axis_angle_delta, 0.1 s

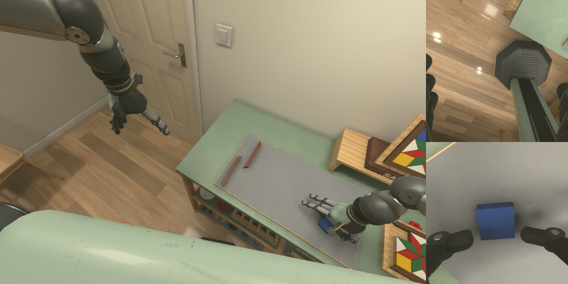R 316 -387 41, 0 0 -100, 73 68 0, 45, tips 0 -32 129, 23 102 129, 0 30 131, -23 102 129. L 426 287 321, 0 0 -100, 0 -100 0, 126, tips 0 76 145, 23 -74 147, 0 -74 147, -23 -74 147. Base. Camera 125 12 732, 57 10 -82, 17 -99 0

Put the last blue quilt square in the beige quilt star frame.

right position: 0.0 0.1 -1.3; rotation: 0.36 -0.92 0.13 0.2; gripper: 4.5; thumb: 0.0 0.0 0.0; index: 0.0 0.0 0.0; middle: 0.0 0.0 0.0; ring: 0.0 0.0 0.0
left position: 0.0 0.0 0.0
base: 0.0 0.0 0.0
